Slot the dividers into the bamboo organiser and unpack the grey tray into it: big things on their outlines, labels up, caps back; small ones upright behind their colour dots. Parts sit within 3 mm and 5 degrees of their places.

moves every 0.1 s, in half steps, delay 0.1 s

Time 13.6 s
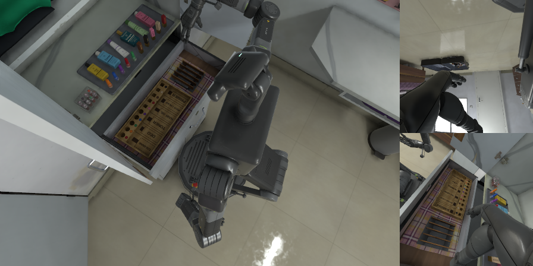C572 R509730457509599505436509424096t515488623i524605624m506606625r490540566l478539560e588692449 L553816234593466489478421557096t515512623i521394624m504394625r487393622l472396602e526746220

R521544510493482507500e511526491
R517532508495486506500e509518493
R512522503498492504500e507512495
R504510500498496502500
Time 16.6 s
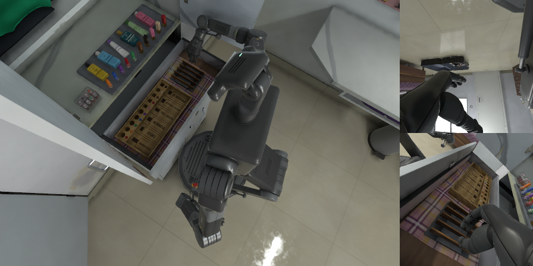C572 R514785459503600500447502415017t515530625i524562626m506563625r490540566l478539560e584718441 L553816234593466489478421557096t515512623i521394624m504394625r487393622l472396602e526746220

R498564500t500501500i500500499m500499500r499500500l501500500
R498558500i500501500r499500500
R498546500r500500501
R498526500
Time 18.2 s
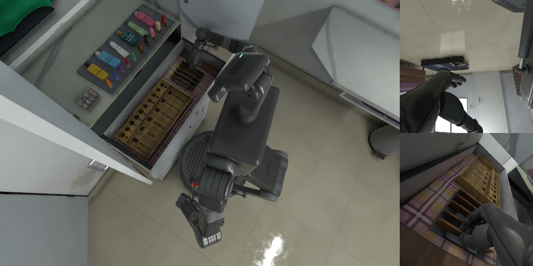C572 R513805459501600500447500415003t515536625i524554625m506554624r490540567l479539560e575729435 L553817234593466489478420556096t515512623i521394624m504394625r487393622l472396602e526746220

Rt501509498m500499500r500500499l500500499
Rt501513496i499498498m500497499r500500497l500500498
Rt501514496i499495498m500496499l501500497
R504506500t501512496i498494497r500500497e506494505
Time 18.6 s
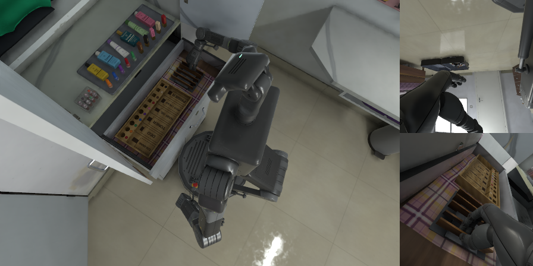C572 R513805459501600500447500415001t515539624i524555625m506554624r490540564l479539558e575729435 L553817234593466489478420556096t515512623i521394624m504394625r487393622l472396602e526746220

R504482500r500500497l501501497
R499454492r500500497
R483426472m499494498r500500497l500500498
R469426447498500500500m499494497r500500497l500500498
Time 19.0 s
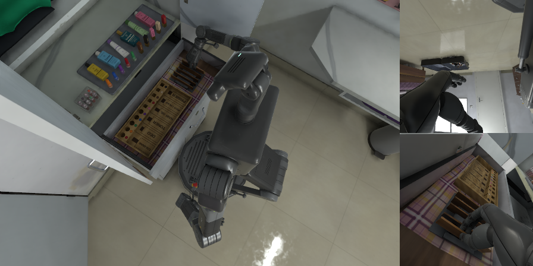C572 R513799458502600500447502415001t515539624i523554625m506555625r490540561l479540555e579726437 L553816234593466489478421557096t515512623i521394624m504394625r487393622l472396602e526746220

R455448425496500502500
R447476412496500502500r500501497l500501498
R443492408494500501500
R443496408494500501500
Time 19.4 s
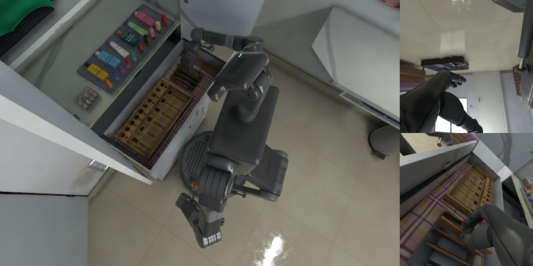C572 R504790441501600499447499415000t515539624i523554625m506554625r490541558l479540552e582724438 L553816234593466489478421557096t515512623i521394624m504394625r487393622l472396602e526746220

R445498406r499501499l500501499
R445498406496500502500
R445498406494498501500
R445498410494498501500r500502499
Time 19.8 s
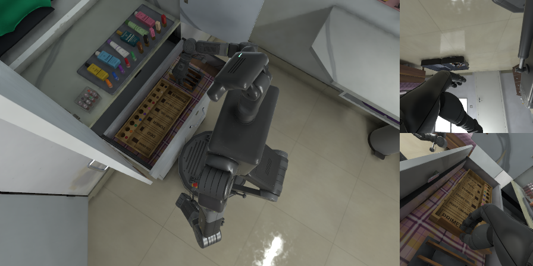C572 R491790418501600494448496415000t515539624i523554625m506554624r490542557l478541551e575732433 L553816234593466489478421557096t515512623i521394624m504394625r487393622l472396602e526746220

R445498410496500502500
R445498408496500502500
R445498406494500501500
R443498408494500501500
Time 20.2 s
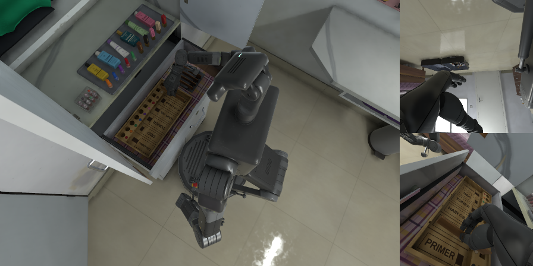C572 R482789401500600492448493415000t515539624i523554625m506554624r490543556l478541551e569738428 L553816234593466489478421557096t515512623i521394624m504394625r487393622l472396602e526746220

R443498408496500502500
R445498408496500502500
R447498408496500504500
R447500408496500504500
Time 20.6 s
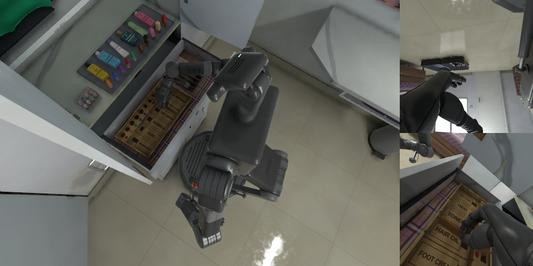C572 R469789378499599488448489415000t515539624i523554625m506554624r490543556l478541551e555746418 L553816234593466489478421556096t515512623i521394624m504394625r487393622l472396602e526746220

R445498408494500501500
R445498410494500501500
R445500410496500502500
R447504408496500502500
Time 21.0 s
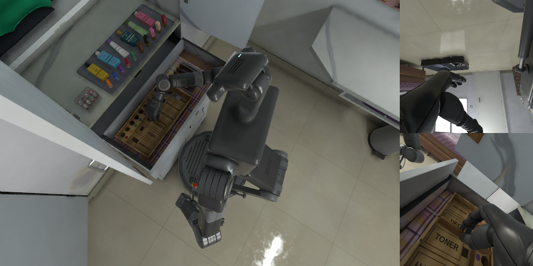C572 R457789358499599484448486416000t515539624i523554625m506554624r490543556l478541551e542750407 L553816234593466489478420556096t515512623i521394624m504394625r487393622l472396602e526746220

R447508410496500502500t500511496i499495498
R453512423496500502500
R465514446
R481512468498500502500
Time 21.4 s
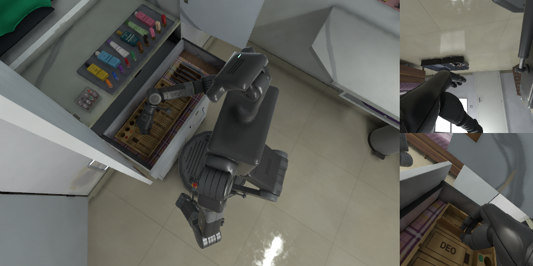C572 R448792341498598482449484416001t515539624i523555625m506554624r490543556l478541551e532750396 L553817234593466489478420556096t515512623i521394624m504394625r487393622l472396602e526746220

R489506485
R496502496
hold
hold
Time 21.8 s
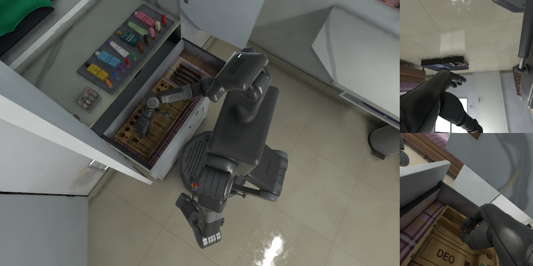C572 R447793339498598481449483416001t515539624i523555625m506554624r490543556l478541551e531751394 L553817234593466489478420556096t515512623i521394624m504394625r487393622l472396602e526746220

hold
hold
R502500504
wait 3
R502502500502500500500
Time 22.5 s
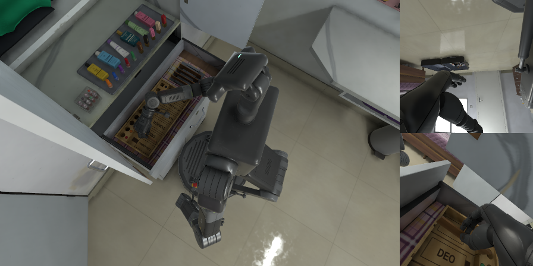C572 R447793339498598481449483416001t515539624i523554625m506554624r490543556l478541551e531751394 L553817234593466489478420556096t515512623i521394624m504394625r487393622l472396602e526746220

R502506498506498503500
R500506496506496503500
R500506496506496501500
R500506498
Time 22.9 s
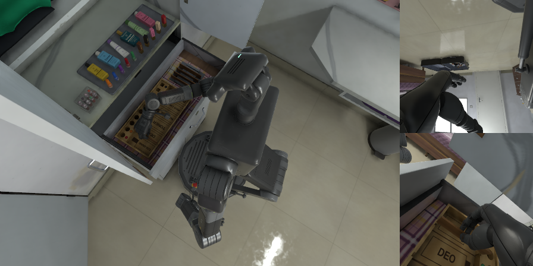C572 R447794338497599484450485415001t515539624i523554625m506554624r490543556l478541551e531751394 L553817234593466489478420556096t515512623i521394624m504394625r487393622l472396602e526746220

R500508500
R500508502
R500508502
R500506502500504500500
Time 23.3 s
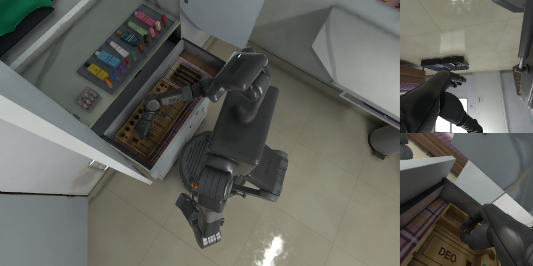C572 R447796338497599486451486414001t515539624i523554625m506554624r490543556l478541551e531751393 L553817234593466489478420556096t515512623i521394624m504394625r487393622l472396602e526746220

R500502502500506500500
R502500502500508500500
R502500502498508500500
R500502502498508500500t500510497m500494497
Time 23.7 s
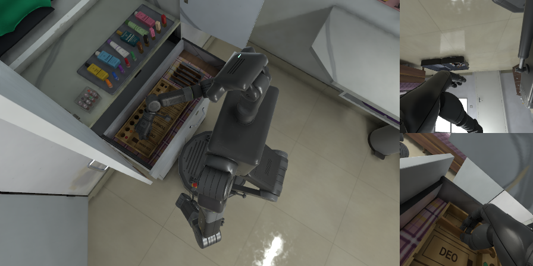C572 R447797338496599485446486417001t515539624i523554625m506554624r490543556l478541551e532752393 L553817234593466489478420556096t515512623i521394624m504394625r487393622l472396602e526746220

R500502502500508500500
R500502500502506502500
R498502500504502504500
R498504502504498504500
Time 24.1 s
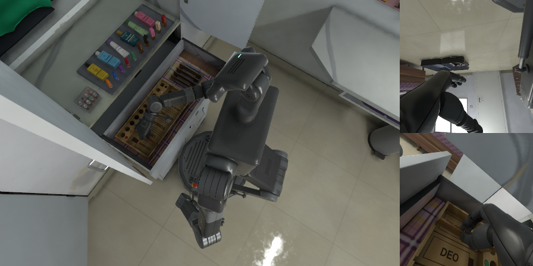C572 R447797338494599487443486419001t514538625i523554625m506554624r490543556l478541551e534752392 L553817234593466489478420556096t515512623i521394624m504394625r487393622l472396602e526746220

R500504502502492504500
R502504504502490502500
R502502504502492502500
R502502504502494502500
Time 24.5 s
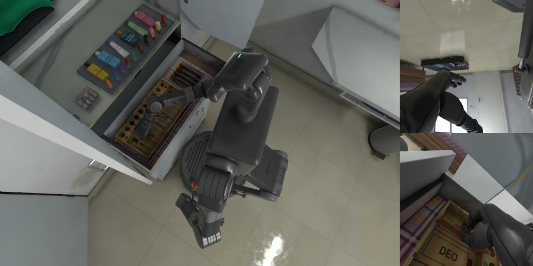C572 R447798339493599488448486416001t515538625i523554625m506554624r490543556l478541551e533752393 L553817234593466489478420556096t515512623i521394624m504394625r487393622l472396602e526746220

R502502504502494500500
R502502502504496498500
R502502502506496499500
R498504496508498497500
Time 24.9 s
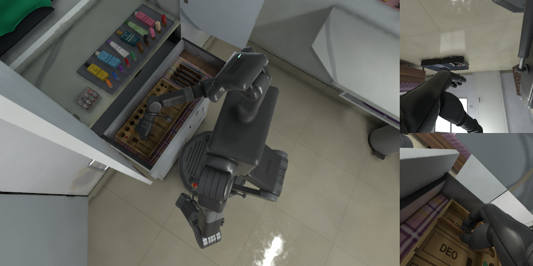C572 R448799339493599491451489414001t515538625i523554625m506553624r490543556l478541551e532751393 L553817234593466489478420556096t515512623i521394624m504394625r487393622l472396602e526746220

R497508492509502495500
R497506494506504497500
hold
R500498502500500500500
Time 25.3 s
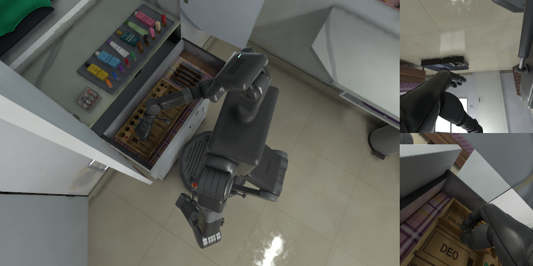C572 R447800338495600495450494414001t515538625i523554625m506553624r490543556l478541551e530751392 L553817234593466489478420556096t515512623i521394624m504394625r487393622l472396602e526746220

hold
R500500502502500498500
R498506498513500495500
R497512494521500494500
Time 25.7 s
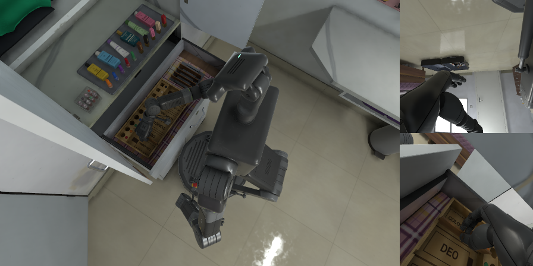C572 R447800338497600499450498414001t515538625i523554625m506553624r490543556l478541551e529750391 L553817234593466489478420556096t515512623i521394624m504394625r487393622l472396602e526746220

R499518494518500498500
R500520498
R502518500502500502500
R500514502502500502500t501508498i500497499m500496498
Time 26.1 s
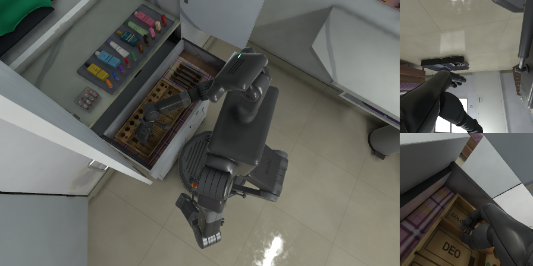C572 R447804337498600507450505414001t515538625i523554625m506553624r490543556l478541551e527750389 L553817234593466489478420556096t515512623i521394624m504394625r487393622l472396602e526746220

R500508500t500503499i500499499m500498499
Rt500499500i500501500m500501500
Rt500499500
Rt500498500i500502500m500502500
R500500502t500498500i500503500m500503500
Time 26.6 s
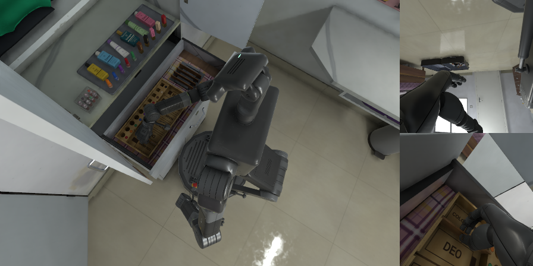C572 R447805337497600508450506414004t515536625i523555625m506555624r490543556l478541551e528750388 L553817234593466489478420556096t515512623i521394624m504394625r487393622l472396602e526746220

Rt500495499i500505500m500505500r500499501l500499501
Rt500497500r500500503l500499504
Ri500503501m500503501r500499504l500499503
Rm500502501r500497505l501499506
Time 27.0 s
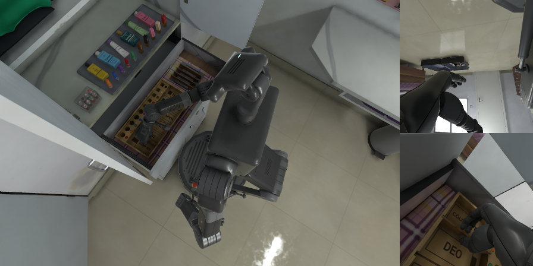C572 R447805337497600508450506414013t515532625i523560625m506560624r490543558l478540554e528750388 L553817234593466489478420556096t515512623i521394624m504394625r487393622l472396602e526746220

R500494502m500502501r500497504l501499504
R502474504r500498504l501499504
R507456513r500500502l500500502
R524464543498500500500r500500502
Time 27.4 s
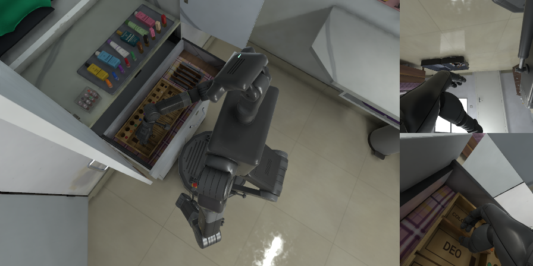C572 R447802337497600508450505414014t515532625i523561626m506562625r490539564l479539559e528750390 L553817234593466489478420556096t515512623i521394624m504394625r487393622l472396602e526746220

R543484577496500500500
R553496594496500500500r500500502
R552498598496500500500r500501501
R553498596
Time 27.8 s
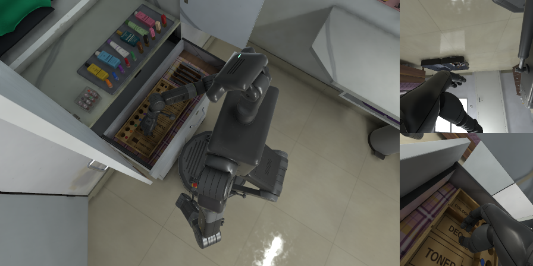C572 R456798353497600506449504414014t515532625i523561626m506562625r490540566l478539559e540750404 L553816234593466489478421556096t515512623i521394624m504394625r487393622l472396602e526746220

R553498596496502500500
R553498596496502500500
R555500596496500498500
R553498596496500498500e562476546
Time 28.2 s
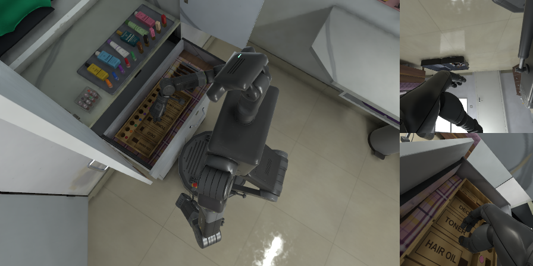C572 R467798374497600504449501414014t515532625i523561626m506562625r490540566l478539559e554746418 L553816234593466489478421556096t515512623i521394624m504394625r487393622l472396602e526746220

R553498596
R553498596498502500500
R551498596496502500500
R553498596
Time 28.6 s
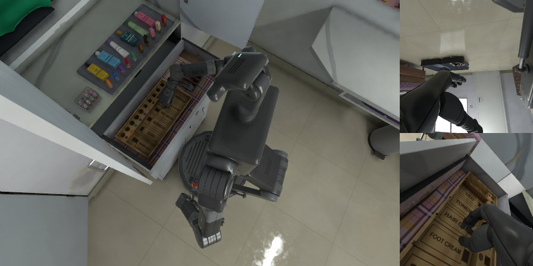C572 R478798394497600501448499415014t515532625i523561626m506562625r490540566l478539559e566739427 L553816234593466489478421556096t515512623i521394624m504394625r487393622l472396602e526746220

R553500596496500498500
R553498596
R553498596496500498500
R553500594
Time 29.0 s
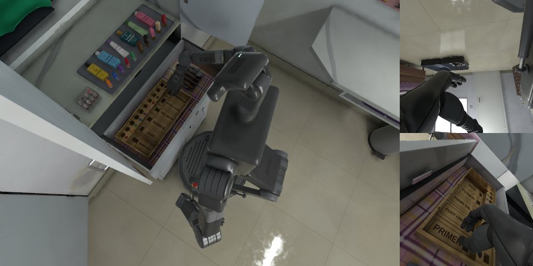C572 R488797412497600499448498415014t515532625i523561626m506562625r490540566l478539559e573733432 L553816234593466489478421557096t515512623i521394624m504394625r487393622l472396602e526746220

R551500594496502500500
R551500596
R553504596
R551508592498500498500
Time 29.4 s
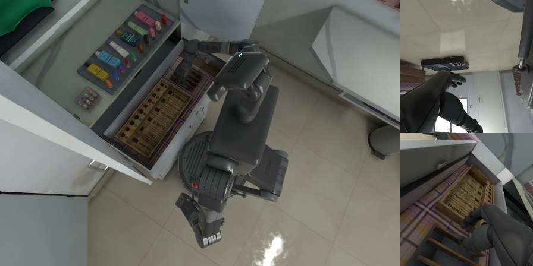C572 R500797435497600496447495415014t515532625i523561626m506562625r490540566l478539559e580726437 L553816234593466489478421557096t515512623i521394624m504394625r487393622l472396602e526746220

R548512585496500498500
R537512570
R525512547
R512506521
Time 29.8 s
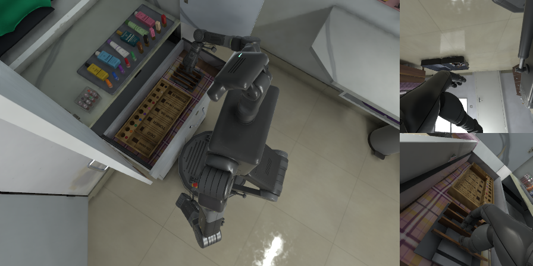C572 R509800450498600494447494415014t515532625i523561626m506562625r490540566l478539559e579725438 L553816234593466489478421557096t515512623i521394624m504394625r487393622l472396602e526746220

R501502506
hold
hold
hold
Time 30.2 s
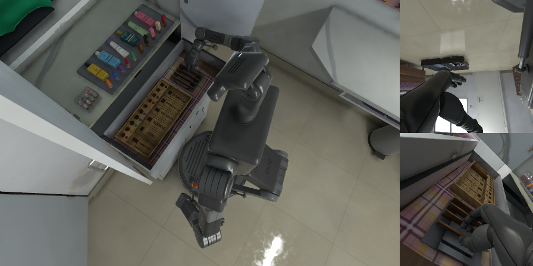C572 R511801453498600494447494415014t515532625i523561626m506562625r490540566l478539559e578725438 L553816234593466489478421557096t515512623i521394624m504394625r487393622l472396602e526746220

hold
R498498498
R496498498
hold
hold
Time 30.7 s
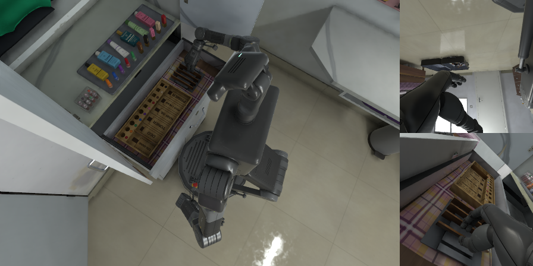C572 R510800453498600494447494415014t515532625i523561626m506562625r490540566l478539559e578725438 L553816234593466489478421557096t515512623i521394624m504394625r487393622l472396602e526746220

hold
R496514500
R494526501498500500500t500505500i501497500m500497500
R494530499t500507500i501494500m500495500
R496524500t500507500i500494500m500495500
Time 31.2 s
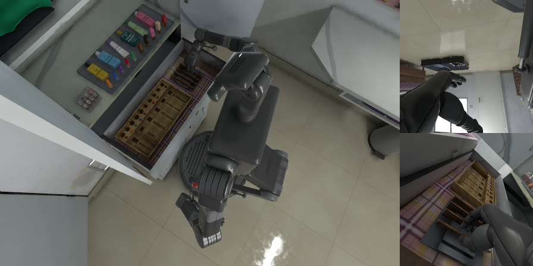C572 R510803453498600494447494415013t515533625i523561626m506561625r490540566l478539559e576727437 L553816234593466489478421557096t515512623i521394624m504394625r487393622l472396602e526746220

R498514500t500507500i500494500m500495500
R500504500t500503500m500495500
Rt500504498m500499499
Rt501509497i499496498m500498498r500500499
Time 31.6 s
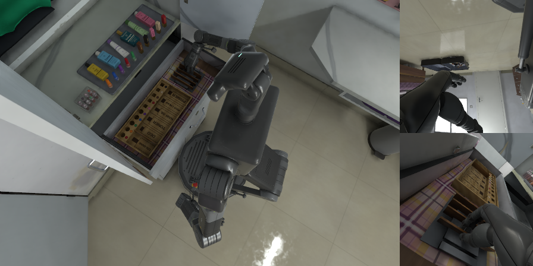C572 R509807453498600493447493415002t515538626i525555627m507556626r490540566l478539559e574729436 L553816234593466489478421557096t515512623i521394624m504394625r487393622l472396602e526746220

R498498500t502514495i498494497m499496497r500500497l501500497
R498476500t502515495i498493497m499495498
R496450496r500500497
R486432477r500500497l501500498
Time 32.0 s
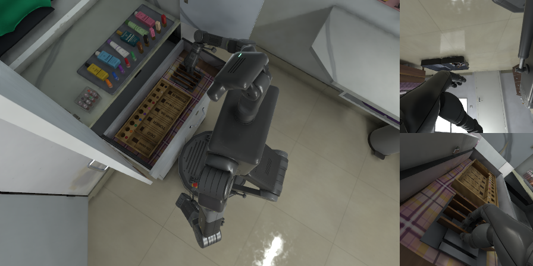C572 R509804453498600494447494415001t515540625i524555626m506556625r490540563l479539557e577726437 L553816234593466489478421557096t515512623i521394624m504394625r487393622l472396602e526746220

R471430451m500494497l501500498
R457448427498500502500r500500497l500500498
R450470415496500502500e502502498
R447490406r500501497l500500498e491514493
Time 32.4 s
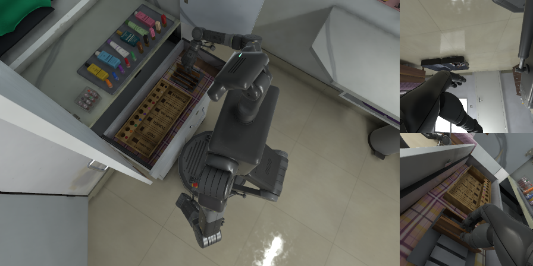C572 R503792441497600493447493415000t514540625i524555626m506556625r490540560l479539554e581724438 L553816234593466489478421557096t515512623i521394624m504394625r487393622l472396602e526746220

R445496406496500502500
R447498406496500502500
R447498408496500502500r499501498l500501499
R447498408496500502500
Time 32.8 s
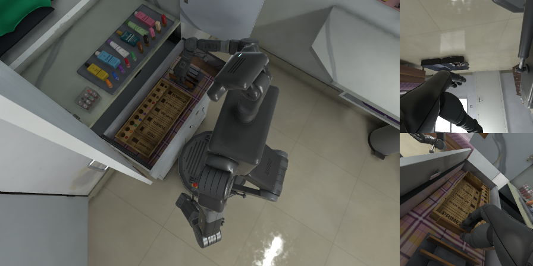C572 R493791421497600491448491415000t514540625i524555626m506556625r490541558l479540553e576729435 L553816234593466489478421557096t515512623i521394624m504394625r487393622l472396602e526746220

R447498408496500502500
R447498406496500502500r500502499l500501499
R447498406
R447498408498500502500
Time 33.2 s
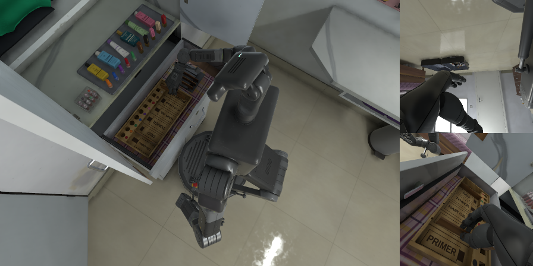C572 R482791401497599488448488416000t514540625i524555626m506556625r490543556l478541551e568737429 L553816234593466489478421557096t515512623i521394624m504394625r487393622l472396602e526746220

R447498408496500504500
R449500408
R447500408496500502500
R447498408
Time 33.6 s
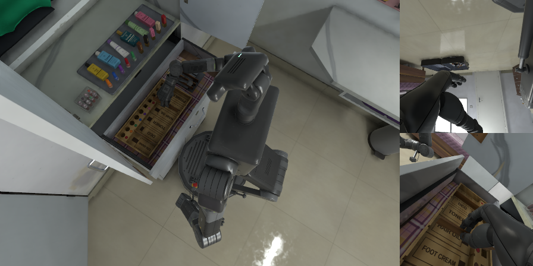C572 R473791383495599486448486416000t514540625i524555626m506556625r490543556l478541551e560742424 L553816234593466489478421557096t515512623i521394624m504394625r487393622l472396602e526746220

R449500408496500502500
R449506410
R454514419498500502500
R464516438
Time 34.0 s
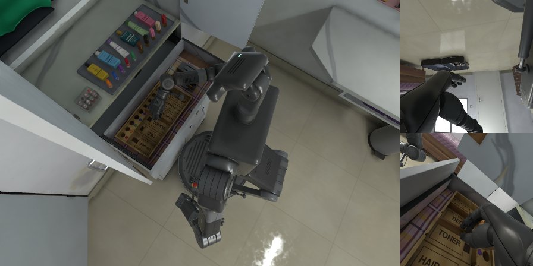C572 R462791363495599484448483416000t514540625i524555626m506556625r490543556l478541551e548748413 L553816234593466489478420556096t515512623i521394624m504394625r487393622l472396602e526746220

R478514462498500502500
R488508481
R495502493
hold
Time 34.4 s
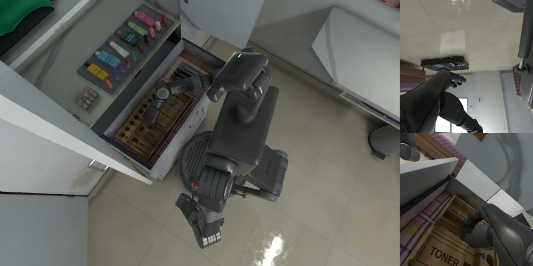C572 R456794353494598483448482416000t514540625i524555626m506556625r490543556l478541551e542750406 L553817234593466489478420556096t515512623i521394624m504394625r487393622l472396602e526746220

hold
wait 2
R502500502
hold
hold
